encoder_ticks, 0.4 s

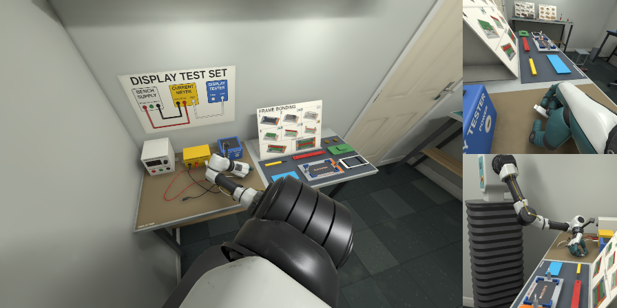R joints 7 25 70 -17 -103 161, 299 -571 -1, 14 -49 -86, -94 -34 5, 16, tips 17 25 106, 17 69 108, 6 43 76, -10 40 67, -22 39 60. Torso joints 455. Base. Head -55 46. Camera 37 -72 706, 40 -57 -72, -82 -57 0
2128,2333,2843,1849,877,3876,16,17,25,106,17,69,108,6,43,76,-10,40,67,-22,39,60,455,0,0,2048,1421,2570

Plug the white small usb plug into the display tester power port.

2105,2339,2860,1855,894,3908,16,17,25,106,17,69,108,6,43,74,-10,40,66,-21,39,59,455,0,0,2048,1421,2570
